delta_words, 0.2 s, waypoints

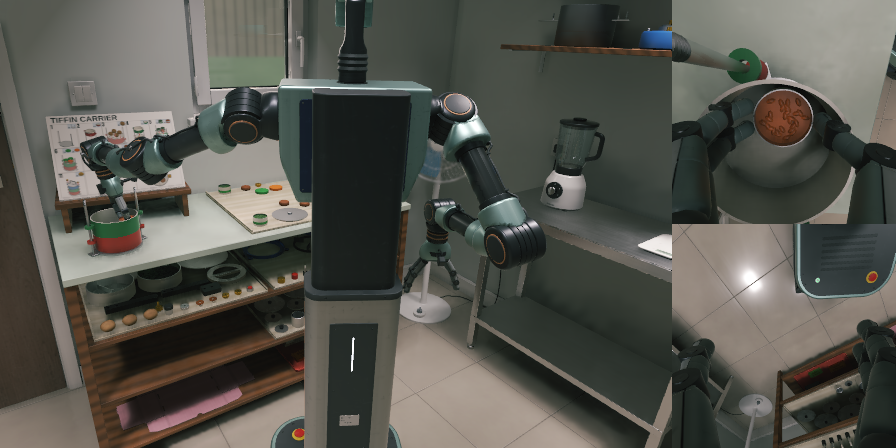R 298 671 1179, 0 100 0, -100 0 -7, 126, tips 0 -75 146, 12 74 147, -12 74 147. L -666 567 1391, 18 98 12, 57 0 -82, 53, tips 0 35 145, 12 -35 147, -12 -35 146. Base. Camera 1465, 1 38 93, 100 -3 0

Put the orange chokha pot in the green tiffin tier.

R right 0i500500500m500500500 L up 11 open 4t500502500i500498500m500500500 B500500500
